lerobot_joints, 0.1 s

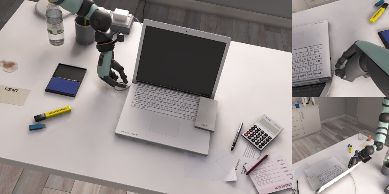R joints -5 -11 71 47 -43 123, 277 -162 752, 66 -20 -72, -66 -61 -44, 0, tips 15 38 124, 21 54 126, 5 44 67, -12 41 60, -27 39 54. Torso joints 454. Base. Camera 76 -983 1628, 23 63 -74, 97 -22 11
{"j1.pos": -5.0, "j2.pos": -11.1, "j3.pos": 71.4, "j4.pos": 47.5, "j5.pos": -43.2, "j6.pos": 123.1, "grip.pos": 0, "thumb_x.pos": 14.7, "thumb_y.pos": 37.5, "thumb_z.pos": 124.2, "index_x.pos": 21.0, "index_y.pos": 54.3, "index_z.pos": 125.7, "middle_x.pos": 5.0, "middle_y.pos": 44.5, "middle_z.pos": 67.0, "ring_x.pos": -11.5, "ring_y.pos": 41.1, "ring_z.pos": 59.9, "little_x.pos": -27.4, "little_y.pos": 38.7, "little_z.pos": 54.4, "t1.pos": 454.4, "forward.pos": 0.0, "left.pos": 0.0, "turn_left.pos": 0.0}

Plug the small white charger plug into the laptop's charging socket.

{"j1.pos": -5.0, "j2.pos": -11.1, "j3.pos": 71.5, "j4.pos": 47.5, "j5.pos": -43.2, "j6.pos": 123.0, "grip.pos": 0, "thumb_x.pos": 16.5, "thumb_y.pos": 42.4, "thumb_z.pos": 122.8, "index_x.pos": 21.1, "index_y.pos": 48.3, "index_z.pos": 123.6, "middle_x.pos": 5.0, "middle_y.pos": 44.4, "middle_z.pos": 67.1, "ring_x.pos": -11.7, "ring_y.pos": 41.1, "ring_z.pos": 60.0, "little_x.pos": -27.6, "little_y.pos": 38.6, "little_z.pos": 54.5, "t1.pos": 454.4, "forward.pos": -0.1, "left.pos": -0.1, "turn_left.pos": 0.0}
